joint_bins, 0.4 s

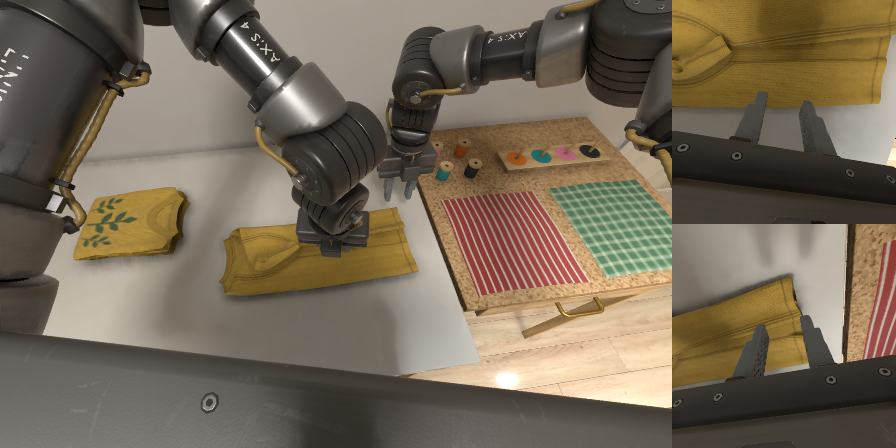R joints 103 4 -123 82 -63 23 -26, 544 -88 97, -10 -3 -99, 24 -97 0, 36. L joints 113 -5 -119 128 -59 -8 39, 386 37 122, 20 0 -98, 2 -100 1, 37. Torso joints 706. Base. Head 6 57. Camera 120 7 608, 54 6 -84, 10 -99 0

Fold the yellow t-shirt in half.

128 128 128 128 128 128 128 84 126 117 132 113 126 136 131 85 128 128 128 128 128 128
